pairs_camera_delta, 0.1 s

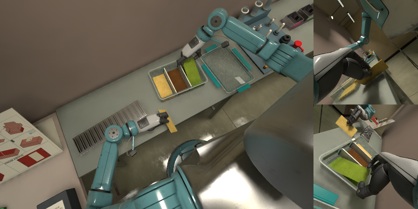R 150 -201 830, 6 33 94, -91 40 -8, 33, tips 16 14 109, 15 80 109, 6 44 66. L 36 70 756, 63 0 78, -64 57 52, 0, tips 15 -38 125, 21 -52 126, 3 -52 125. Base. Camera 786, -5 -33 -94

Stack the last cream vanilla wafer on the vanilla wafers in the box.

R: position x=+2 y=+6 z=+8 rotation rx=+0.2 ry=+0.0 rz=+0.1 grip=-15 thumb thumb_x=+0 thumb_y=+3 thumb_z=-1 index index_x=+0 index_y=-4 index_z=-1 middle middle_x=+0 middle_y=+0 middle_z=+0 | L: position x=+0 y=+0 z=+0 thumb thumb_x=+0 thumb_y=-6 thumb_z=-2 index index_x=+0 index_y=+4 index_z=-1 middle middle_x=+0 middle_y=+2 middle_z=-1 | base forward=+0 left=+0 turn_left=+0.0
